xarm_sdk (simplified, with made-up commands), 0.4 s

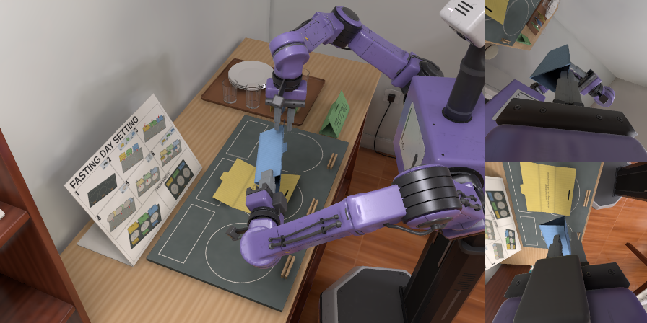R 460 7 347, 0 0 -100, -100 0 0, 20. L 487 167 315, 1 -100 -4, 48 -3 88, 0. Base. Camera 464 930 1094, 8 -72 -69, -99 -11 0
right.set_servo_cartesian([460.5, 7.0, 346.6, 180.0, 0.1, -89.9])
right.set_gripper_position(184)
left.set_servo_cartesian([487.4, 166.9, 314.9, 92.3, 28.6, 1.6])
left.set_gripper_position(3)
base.move(0.0, 0.0, 0.0)

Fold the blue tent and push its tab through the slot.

right.set_servo_cartesian([462.3, 9.5, 357.8, 177.6, -0.2, -89.7])
left.set_servo_cartesian([486.1, 167.1, 313.2, 92.2, 32.5, 1.5])
